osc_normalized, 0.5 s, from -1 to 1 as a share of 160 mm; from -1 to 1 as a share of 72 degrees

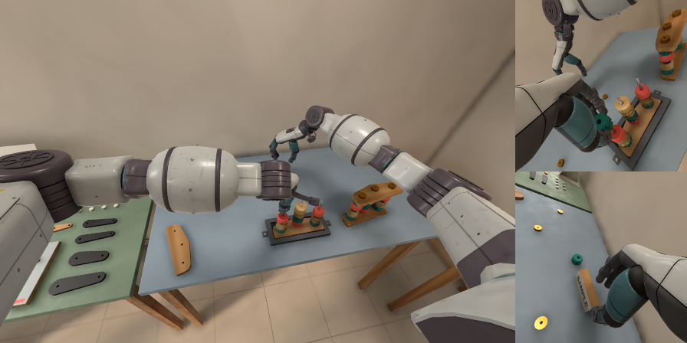R 799 -332 918, 0 1 -100, 64 76 0, 50, tips 21 23 153, 34 93 154, 9 93 155. L 514 -224 971, 0 0 -100, -83 56 0, 32, tips 22 -31 153, 34 -83 155, 9 -83 155. Camera 138 -22 1528, 69 -19 -70, -27 -96 0

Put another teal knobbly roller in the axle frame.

[0.000, 0.000, 0.000, 0.000, 0.000, 0.000, 0.16, 0.000, 0.000, 0.000, 0.000, 0.000, 0.000, 0.000, 0.000, 0.000, 0.004, 0.005, -0.034, 0.000, 0.000, 0.000, 0.72, 0.000, 0.000, 0.000, 0.000, 0.000, 0.000, 0.000, 0.000, 0.000]
